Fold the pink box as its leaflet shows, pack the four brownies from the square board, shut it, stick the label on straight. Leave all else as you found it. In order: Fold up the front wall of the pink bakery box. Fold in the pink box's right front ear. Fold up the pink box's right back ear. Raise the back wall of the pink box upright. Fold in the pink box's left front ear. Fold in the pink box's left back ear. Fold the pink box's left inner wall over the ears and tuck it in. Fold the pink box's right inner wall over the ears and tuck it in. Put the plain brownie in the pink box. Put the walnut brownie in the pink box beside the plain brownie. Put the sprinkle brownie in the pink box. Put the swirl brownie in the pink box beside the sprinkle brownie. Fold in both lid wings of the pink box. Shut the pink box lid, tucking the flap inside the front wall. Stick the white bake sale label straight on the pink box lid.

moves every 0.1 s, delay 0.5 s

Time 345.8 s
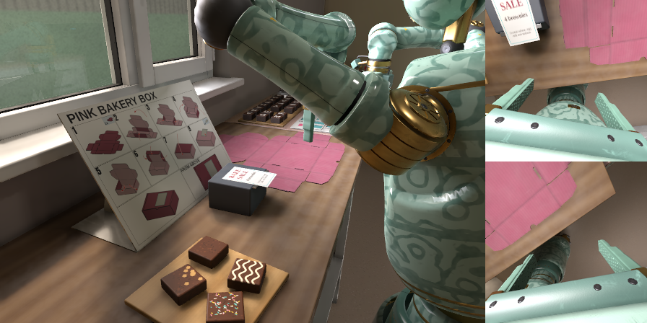C523 R601569504500600500572500570110e672514518 L546563435500600501572500569110e492500388

hold
R500497499 L501497499e502495498
R501491499e500500501 L501491499e506484494
R501484499e501497501 L501484499e510474492
R502478499501500501500e501491500 L501478499501500501500e511469490
R501473499e501486498 L501473498e512468489
R500474499e500484498 L501474499e510471491
R500477499e500483498 L500477500e509474493
R500480500e500482497 L500480500e508476494
R500482500e500484497 L500482500e506479495
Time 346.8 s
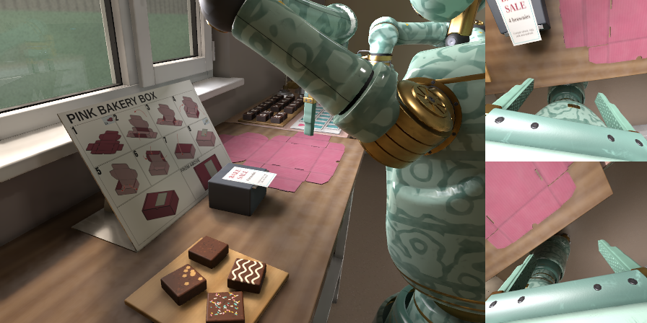C523 R601564504500600500572500570110e672513518 L546558435499600501572500569110e494494386

R500482499e500485498 L500482500e506480496
R500481500e500484498 L500480500e506479495
R500480500e500483497 L500480500e506478495
R501481500e500483498 L500481500e506478496
R500482500e500484498 L500482500e506478497
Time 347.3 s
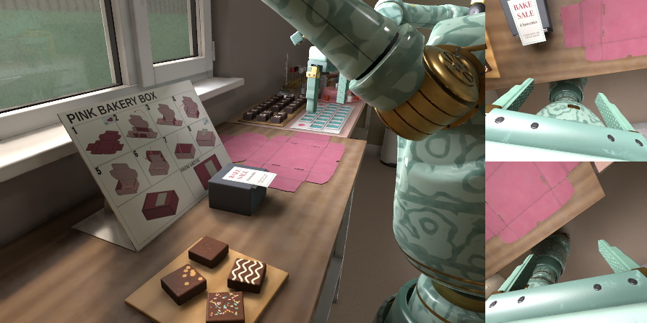C523 R601551504499600501572500570110e672504517 L547545435499600502572500569110e500478381

R499486500499500500500e499486498 L500486500e505480498
R499493500e498492500 L500492500499500499500e503487500
R500498500500500499500e499499501 L499498500e501495500
hold
R500499500 L500499500
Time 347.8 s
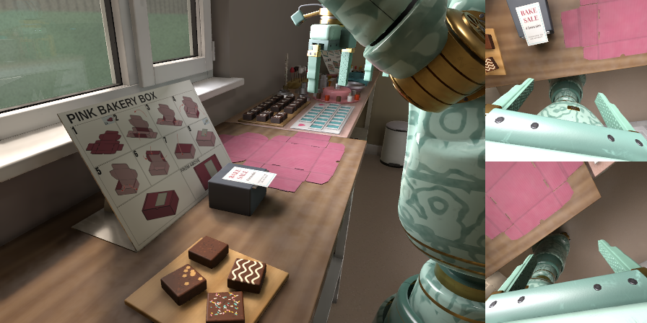C523 R601542504499600501572500570110e672495515 L546536435499600502572500569110e503466378

hold
hold
B500499501
B500495503
B499490507
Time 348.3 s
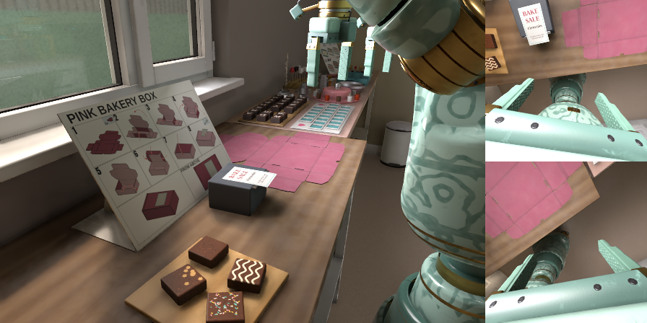C523 R601538504500600500572500570110e671492515 L546533435500600500572500569110e505461378

B499485510
B499480514
B499474517
B499469521
B499466523
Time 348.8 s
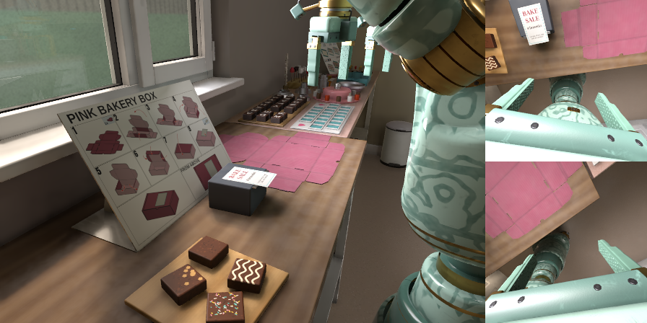C523 R601538504500600501571499570110e672492516 L546532435500600501572500570110e505461378

B499462526
B499458529
B499454531
B499452532
B499449534
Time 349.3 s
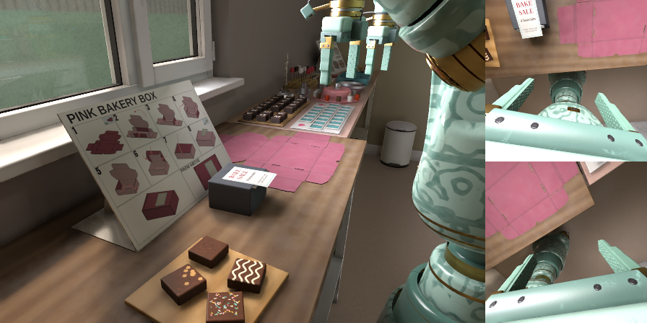C523 R603538511500600501567499574110e673492527 L553532439500600501568500573110e515461380

B499447536
B499446537
B499445537
B499444538
B499445538
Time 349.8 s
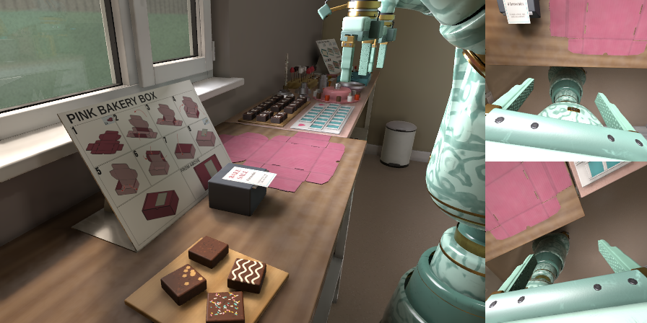C523 R607538527500600500558500582110e674492548 L566532449500600501558500581110e533461385

B499445537
B499446536
B499448535
B499450534
B499453532
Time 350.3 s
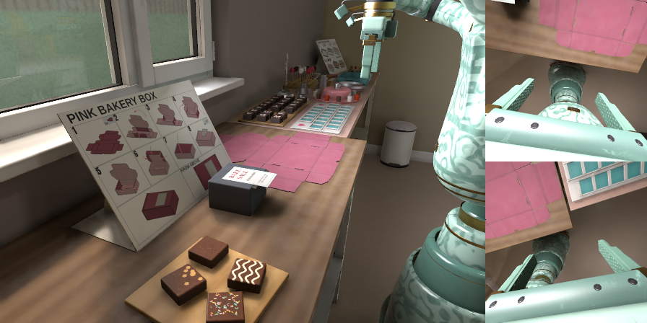C523 R608538543500600500547500588110e672492575 L578532460500600501547500588110e556461394

B499456530
B499459528
B499462526
B499467523
B499472519
